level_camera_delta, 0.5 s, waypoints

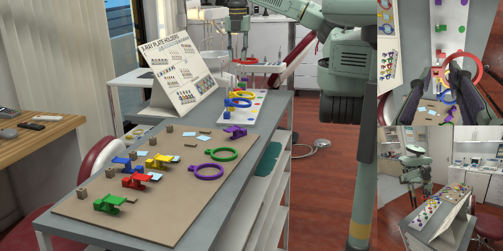R 163 271 1358, -3 100 0, 95 3 -30, 32. Base. Camera 468, -3 37 93, 100 7 0

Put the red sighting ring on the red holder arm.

R501551502502500500493 B500500500
